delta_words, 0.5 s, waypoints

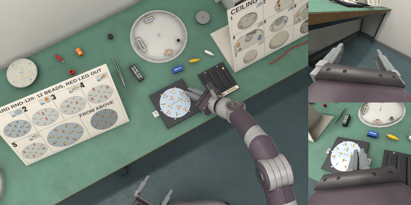R 132 1363 395, -63 61 49, 61 -1 79, 7. L 10 1480 51, 50 26 83, 86 -2 -51, 94. Base. Camera 2218, 0 97 25, 100 0 0

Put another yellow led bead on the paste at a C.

R left 88 down 8 near 31 ccw 20 open 1 L near 1 tipaway 0 B500500500
